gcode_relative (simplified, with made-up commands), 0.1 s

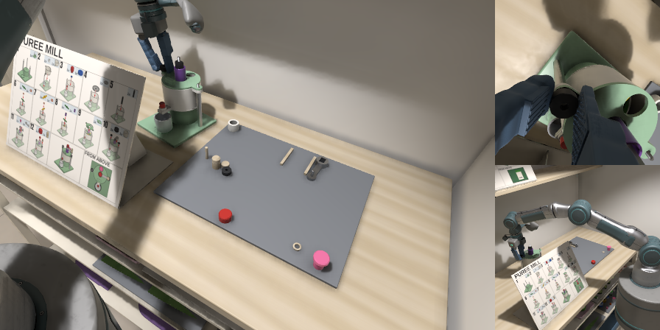R 696 308 157, 5 -17 -98, 31 -94 18, 23. Base. Camera 113 -322 546, 64 36 -68, 54 -84 6

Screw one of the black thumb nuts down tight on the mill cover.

G91 G1 X-2.7 Y-0.8 Z0.3 A0.6 B-0.2 C-11.9 S13.3
